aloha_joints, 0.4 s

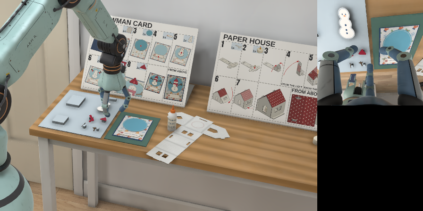R joints -3 41 92 -1 38 109, 522 31 59, 1 0 -100, -25 -97 0, 57, tips 0 -42 147, 29 17 147, -29 17 147. Torso joints 244. Base. Camera -719 -980 1014, 72 47 -50, 57 -82 5
[-0.057, 0.709, 1.606, -0.020, 0.659, 1.896, 0.40, 0.000, -0.042, 0.147, 0.029, 0.017, 0.147, -0.029, 0.017, 0.147, 0.244, 0.000, 0.000, 0.000]

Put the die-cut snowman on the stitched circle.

[-0.096, 0.731, 1.561, -0.031, 0.684, 1.955, 0.29, 0.000, -0.033, 0.146, 0.023, 0.013, 0.145, -0.023, 0.013, 0.145, 0.244, 0.000, 0.000, 0.000]
